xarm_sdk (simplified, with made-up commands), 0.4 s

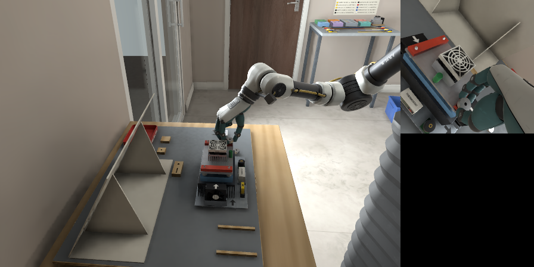R 465 -382 953, -1 0 -100, 100 6 -1, 15, tips 17 32 124, 24 61 125, 6 63 125, -9 41 58, -21 41 53. Base. Camera 703 396 1466, -15 -84 -52, -98 19 -2
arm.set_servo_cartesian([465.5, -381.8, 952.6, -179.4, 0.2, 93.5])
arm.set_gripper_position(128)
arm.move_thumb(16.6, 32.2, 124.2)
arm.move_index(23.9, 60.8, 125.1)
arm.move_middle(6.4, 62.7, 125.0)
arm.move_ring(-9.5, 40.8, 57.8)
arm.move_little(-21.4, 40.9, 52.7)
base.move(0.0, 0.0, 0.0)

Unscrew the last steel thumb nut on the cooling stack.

arm.set_servo_cartesian([466.1, -382.4, 953.9, -180.1, 0.1, 120.3])
arm.set_gripper_position(2)
arm.move_thumb(14.8, 46.9, 119.4)
arm.move_index(22.7, 53.9, 123.4)
arm.move_middle(6.2, 56.2, 122.7)
arm.move_ring(-10.5, 41.8, 56.8)
arm.move_little(-21.4, 41.9, 50.7)
base.move(0.1, 0.0, 0.0)
